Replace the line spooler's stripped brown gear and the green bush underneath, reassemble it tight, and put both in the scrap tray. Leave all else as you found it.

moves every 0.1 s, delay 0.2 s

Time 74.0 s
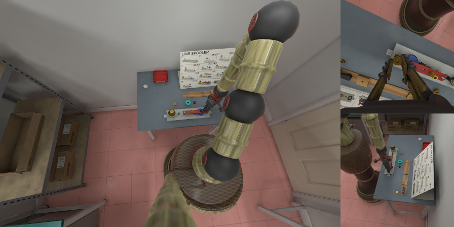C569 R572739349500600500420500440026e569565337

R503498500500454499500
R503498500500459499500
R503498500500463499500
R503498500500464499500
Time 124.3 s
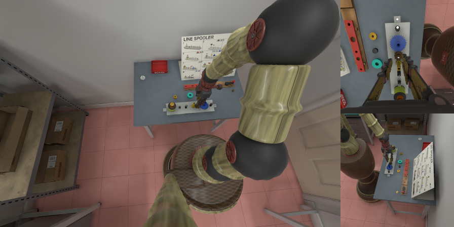C569 R548703349500600500510500400030e547541299

R501515499e500511517
R501510498
hold
hold
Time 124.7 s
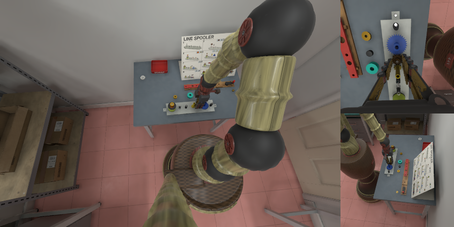C569 R548712348500600499510499400030e547546306

hold
R500499500500500500479
hold
hold
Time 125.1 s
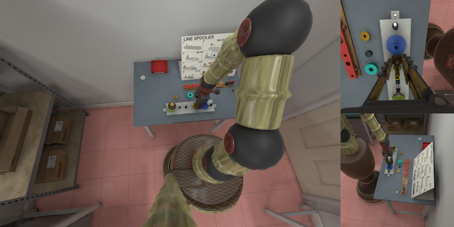C569 R548713348500600500510500400030e547547308

hold
hold
hold
hold
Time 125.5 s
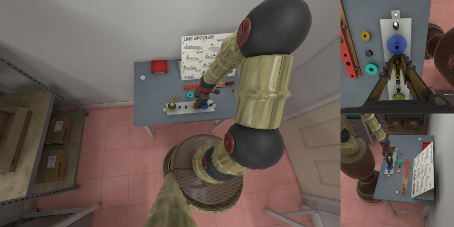C569 R548713348500600499510499400020e547547308

hold
hold
hold
hold
